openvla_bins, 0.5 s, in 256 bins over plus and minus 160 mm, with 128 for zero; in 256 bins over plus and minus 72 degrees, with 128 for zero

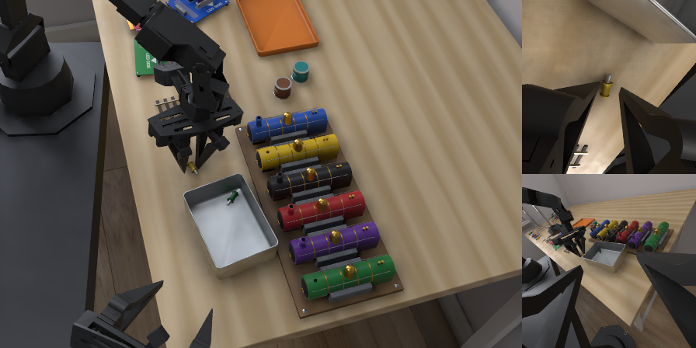R -93 153 698, 41 -48 77, 87 46 -18, 66. L -118 -18 992, -21 68 70, -80 28 -52, 25. Camera 836, 5 -55 -83

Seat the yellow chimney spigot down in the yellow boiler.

128 128 128 128 128 128 255 127 123 126 104 166 119 99
